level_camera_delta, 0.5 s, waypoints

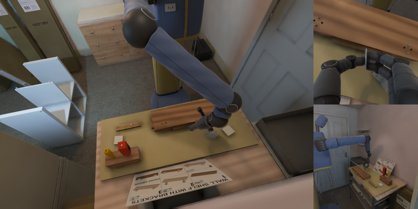R 190 816 403, -13 92 37, 91 -3 41, 0, tips 0 -11 157, 15 9 159, -15 9 159. Camera 914, -6 82 57, 100 7 0

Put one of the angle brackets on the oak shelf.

R574476540493432499500t500514490i500488493m500488493
